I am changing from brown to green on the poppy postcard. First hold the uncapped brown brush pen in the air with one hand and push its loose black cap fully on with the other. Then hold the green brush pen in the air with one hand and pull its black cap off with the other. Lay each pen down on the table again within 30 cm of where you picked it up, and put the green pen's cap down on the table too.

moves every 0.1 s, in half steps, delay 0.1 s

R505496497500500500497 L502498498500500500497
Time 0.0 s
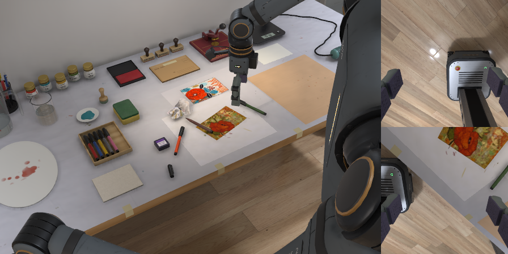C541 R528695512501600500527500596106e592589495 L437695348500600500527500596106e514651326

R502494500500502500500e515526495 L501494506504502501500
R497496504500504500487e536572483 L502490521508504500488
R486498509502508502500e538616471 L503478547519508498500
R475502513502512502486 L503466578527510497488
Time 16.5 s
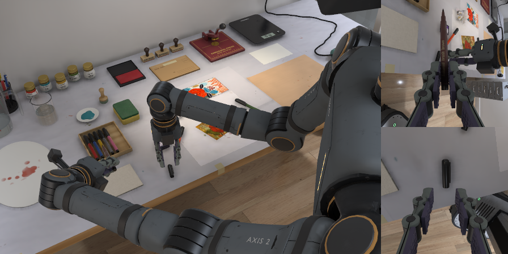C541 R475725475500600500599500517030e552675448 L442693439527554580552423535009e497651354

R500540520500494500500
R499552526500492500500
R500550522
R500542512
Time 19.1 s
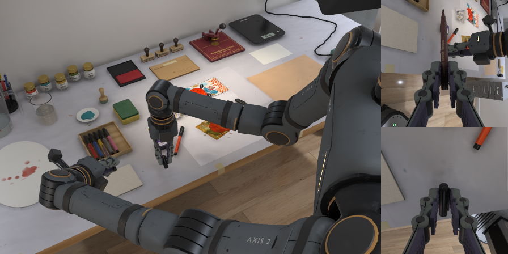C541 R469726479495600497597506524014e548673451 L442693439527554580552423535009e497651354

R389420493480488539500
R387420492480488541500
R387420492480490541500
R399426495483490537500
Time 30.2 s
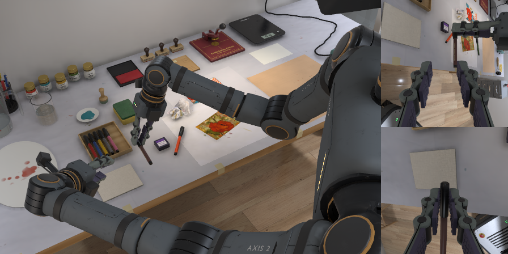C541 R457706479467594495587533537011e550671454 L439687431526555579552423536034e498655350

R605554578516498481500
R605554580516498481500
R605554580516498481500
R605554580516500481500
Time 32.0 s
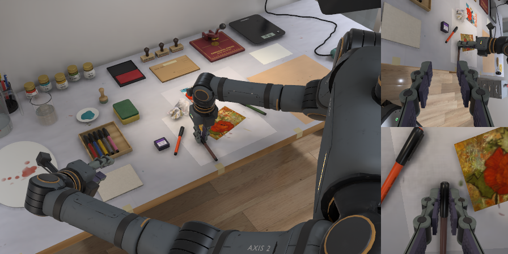C541 R499737512492598517591500542011e576669467 L439687431526555579552423536034e498655350

hold
L501498496
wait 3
R501498496500500500513
hold
hold
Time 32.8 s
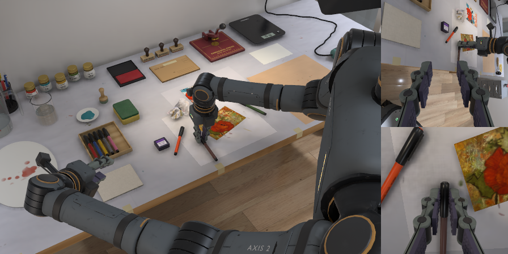C541 R499737512492598517591500542011e576669467 L439687431526555579552423536034e497654350

R502496498
hold
hold
hold
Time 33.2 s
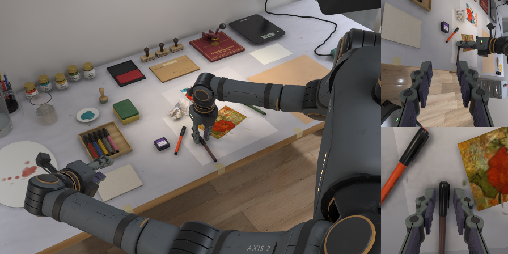C541 R499737512492598517591500542024e576669467 L439687431526555579552423536034e497654350

R500488498
R502476498
R508458502500498500500
R517446507498496498500
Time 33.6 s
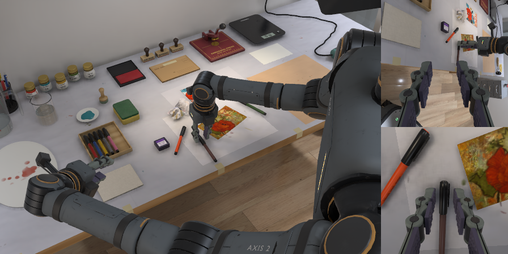C541 R499735512492598517591500542024e577669468 L439687431526555579552423536034e497654350

R540448526494492497500
R565460541491486494500
R592474559489480492500
R607484570488476489500
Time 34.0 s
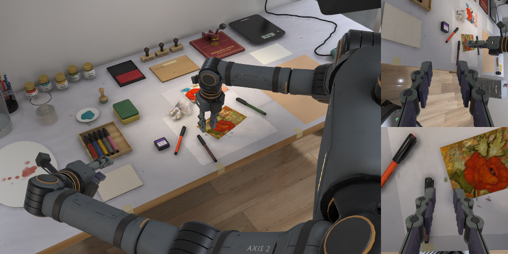C541 R506727517493599513588499547024e583663475 L439687431527555579552423536034e497654350

R616488576486474489500
R618488576486474489500
R618488576486474489500
R618490576486474489504
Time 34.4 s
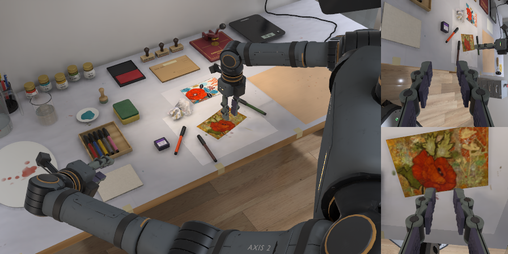C541 R525726530498600504580499560024e592648485 L439687431526555579552423536034e497654350

R616490574488474489500
R609490568488476489506
R587490554491480492500
R563494535493486495500
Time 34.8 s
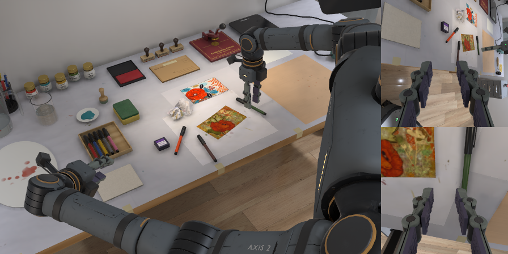C541 R544725543504600496570500572030e594638489 L439687431526555579552423536034e497654350

R535496517497492495500
hold
hold
hold
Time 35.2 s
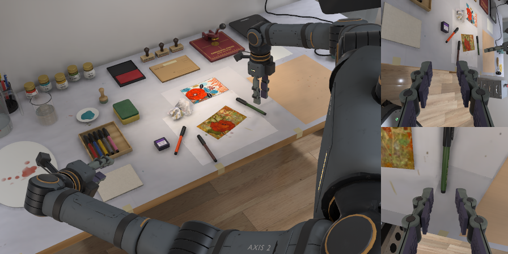C541 R550725546506600494566500575030e593639489 L439687431526555579552423536034e497654350

hold
R503496496
hold
R503494494
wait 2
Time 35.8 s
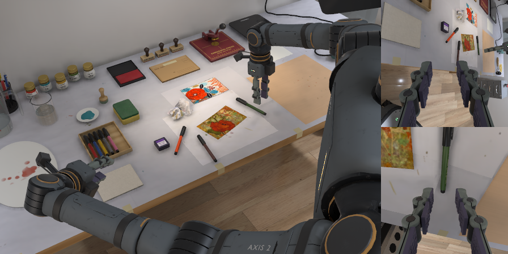C541 R550725546507600494566500575030e593639489 L439687431526555579552423536034e497654350

R503496496
hold
hold
R500508502500502500493
R495520507500504500500
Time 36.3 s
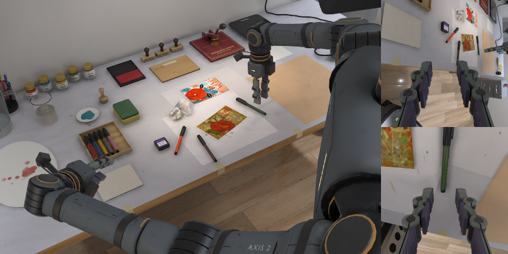C541 R550725546507600494566500575030e593638489 L439687431526555579552423536034e497654350

R487540514502506502500
R480552517502508500500
R484552511502508500500
R487544504
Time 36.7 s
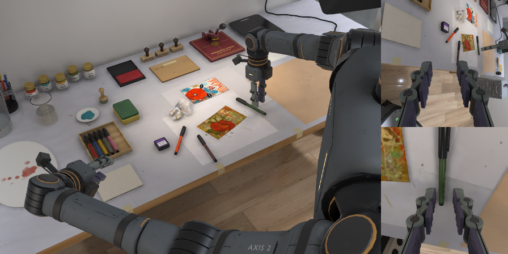C541 R548732549506600494569501572023e586646486 L439687431526555579552423536034e497654350

R496530499
R501518496
R501508496
hold
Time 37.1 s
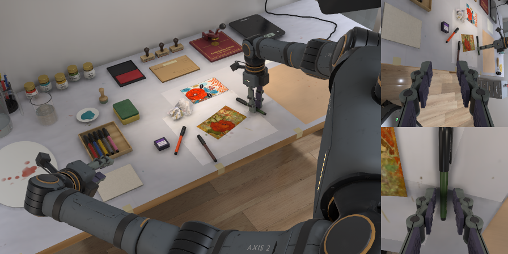C541 R547737550506600494570500571023e577650485 L439687431526555579552423536034e497655350

hold
R503500496500500500500
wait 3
R503498496
R503496496500500500477
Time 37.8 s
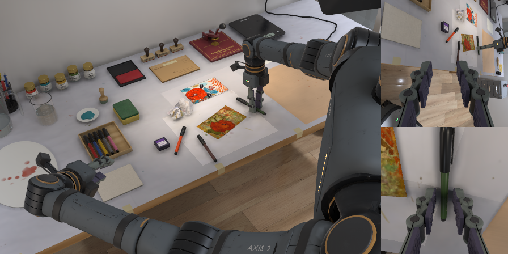C541 R547737550506600494570500571023e576650484 L439687431526555579552423536034e497654350

hold
hold
hold
hold
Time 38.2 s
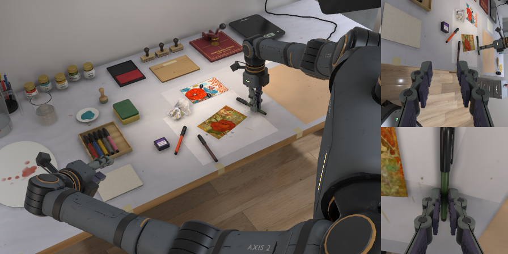C541 R547737550506600494570501571010e577650485 L439687431526555579552423536034e497654350

hold
R501494496 L501498496502500500500
R500488498 L499500496504496499500
R501478496 L493502495507490497500
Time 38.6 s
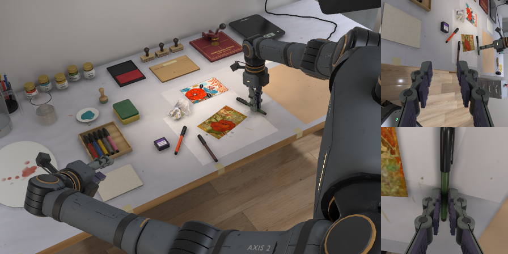C541 R547737550506600494570500571009e577650485 L439687431526554580552422536034e497654350

R497458493502498500500 L485508493511480496500
R491444486502496502500 L477514491518472493500
R470442466501488504500 L473518491522464492500
R448448445502478509500 L471518490522462492503
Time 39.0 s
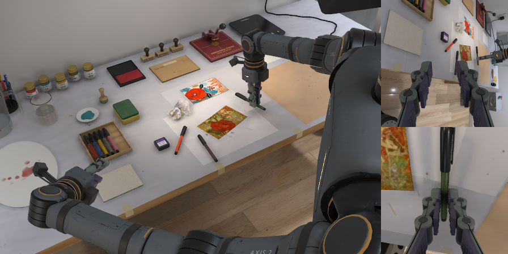C541 R545731549506600495569500572009e582648486 L436689430518548586546418536034e499658348

R425458424504470511500 L471518490522462492503
R409466411504464513500 L473516491520466492500
R403472404503462515500 L481512492515476495500
R399472403505460515500 L489506494509484498500
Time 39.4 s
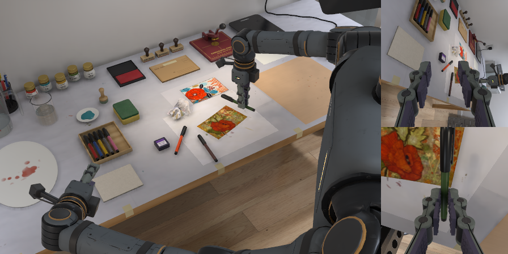C541 R532724537501600499555500583009e592643487 L431692429501536593534412534037e504664344

R399474403505460515500 L494502497504492499500
R398472405505460515500
R398472405505460515500 L502498498
R400472405507460516500
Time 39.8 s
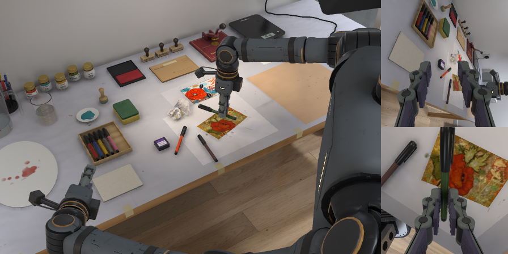C541 R515720521492600502534501594009e592645486 L429693429497534594531411533037e506666344

R398472405507460516500
R400472407507462516500
R400472407507462516500
R400472407507462516500
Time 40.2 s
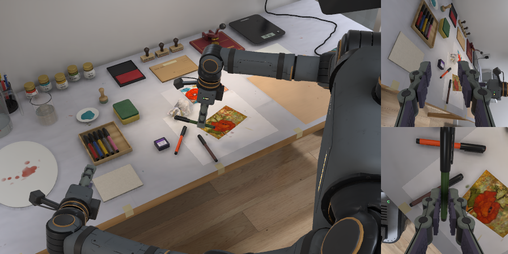C541 R497716505483599503511499599009e586656480 L429693429497534594531411533037e506666344

R398472405507460516500
R398472405507460516500
R400474405507460516500
R400472405507462516500
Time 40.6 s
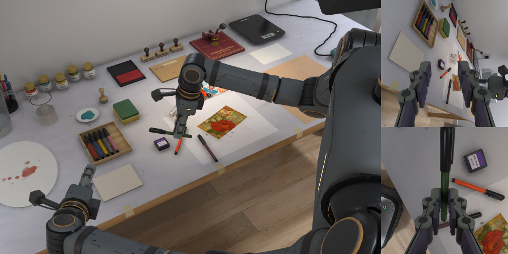C541 R480712490474597502488495599009e574668469 L429693429497534594531411533037e506666344

R400472405507462516500
R400472405507462516500
R400472405507460516500
R402474406509460516500
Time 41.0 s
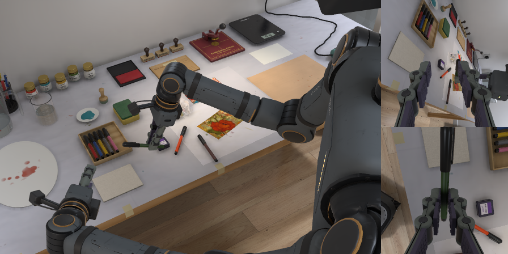C541 R462708474466594498466489593009e559675454 L429693429497534594531411533037e506666344

R404472406509462514500
R411474413508466514500
R428478429506472511500
R451484450504480509500
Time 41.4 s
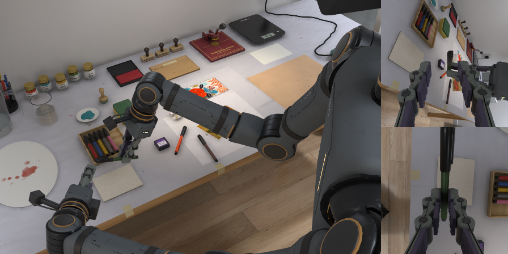C541 R446704459459591494447482583009e545675441 L429693429497534594531411533037e506666344

R475490473
R490494488
R499498496500498502500
hold
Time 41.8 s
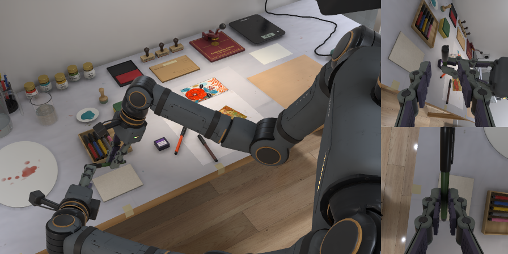C541 R440702454457590493442479579009e540674436 L429693429497534594531411533037e506666344

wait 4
R502498500
hold
R502498500
hold
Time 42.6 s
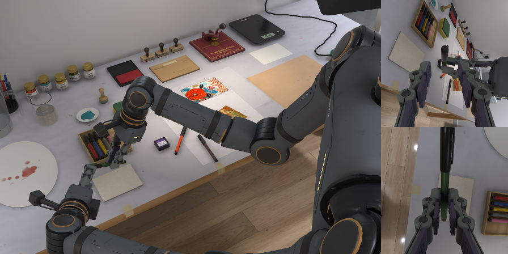C541 R440702454457590492442479579009e541674436 L429693429497534594531411533037e506666344

hold
R502498498 L503500507500500502500
L502504519
L502510533499500504500
L502512543501500506500
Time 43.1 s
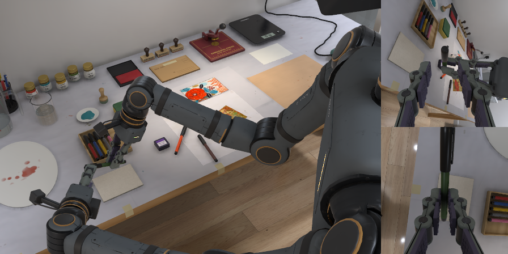C541 R440702454457590492442479579009e541674436 L429694430497534594532411533037e506666344

L502512543
L501510537499500504500
L501506525
L503504517
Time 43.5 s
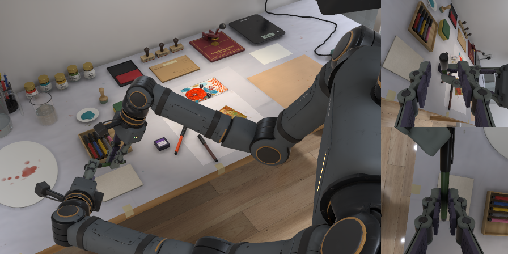C541 R440703454457590492442479579009e541674436 L429696437496533594534412533037e503662348

hold
hold
L502496498
hold
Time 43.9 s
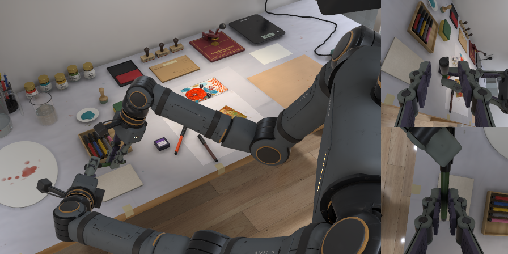C541 R440703454457590492442479579009e541674436 L429697440496534594535412533037e502660349

hold
L503496496500500500463
hold
hold
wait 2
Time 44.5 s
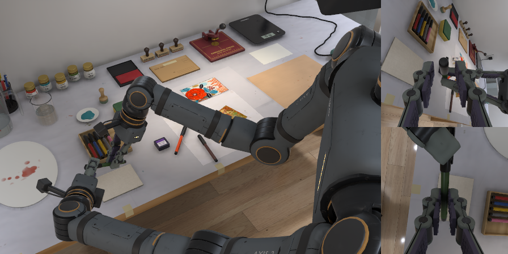C541 R440703454457590492442479579009e541674436 L429697440496534594534412533023e502660349

hold
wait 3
L501496496
L497494493
L492490488
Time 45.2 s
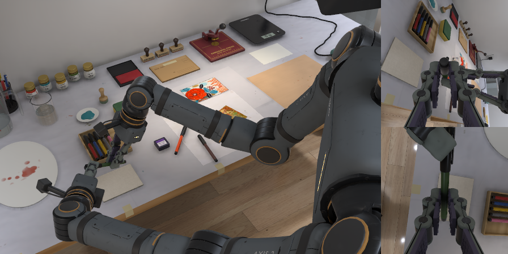C541 R440703454457590492442479579009e541674436 L429697440496534594534412533011e502660349

L485484481
R504500501500500498500 L475476471
L470472466
L466470463
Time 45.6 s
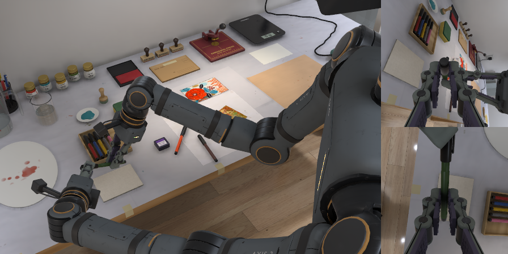C541 R440703454457590492442479579009e541674436 L426695438496534594534412533011e501659348

L470472468
L477478473
L487484481
hold
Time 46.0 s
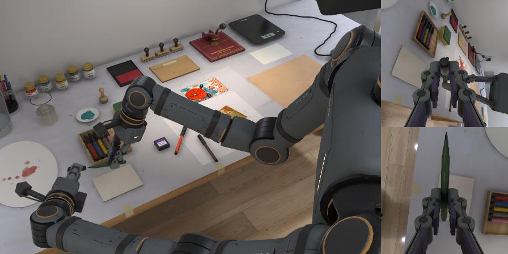C541 R440703454457590492442479579009e540674436 L421691432496534594535412533011e496656346

L501494496
hold
hold
hold
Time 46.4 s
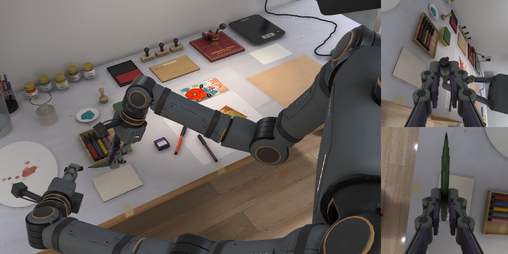C541 R440703454457590492442479579009e540674436 L420690431496534594534412533011e496656345

R512494511500502498500 L502494498501496496500
R525490527501504496500 L502492498500492488500
R546484556502506492500 L502490500499484475500
R564480580500508490500 L500488502499476465500
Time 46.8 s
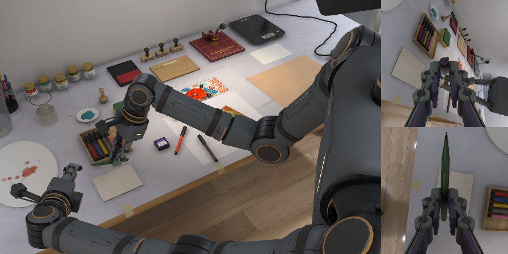C541 R443702457458591493443480579009e541674438 L419690431495534594530411534011e496656345

R579476597501510486500 L499486504498470459500
R585474606501512484500 L497484506497468455500
R588472611501512482500 L497484506497466453500
R588472611501512482500 L495484503497466451500
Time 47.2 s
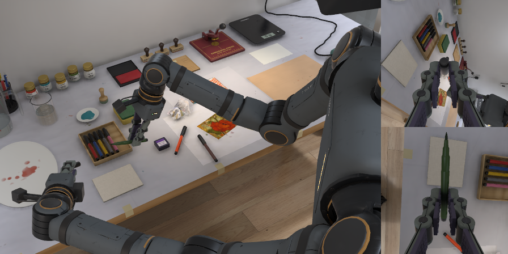C541 R456698473465594496446483583009e548673451 L419688432488538592501408538011e500659346

R588472611501512482500 L497484504497466451500
R588472611501512484500 L495482503497466451500
R589472609501512484500 L496484501497466453500
R589472609501512484500 L496484501497466453500
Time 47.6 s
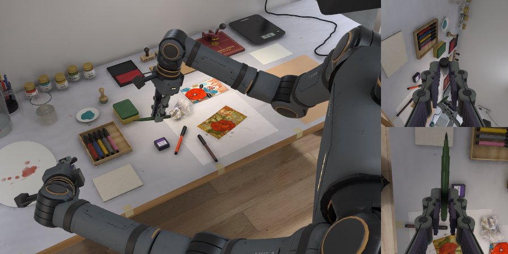C541 R470694493474597498451488586009e558666467 L417686433482544588466413537011e502660349

R589472609501512482500 L498484502497466453500
R589472609501512482500 L497484504497466451500
R589472609501512484500 L497484504497466451500
R589472609503514484500 L495484503497466453500
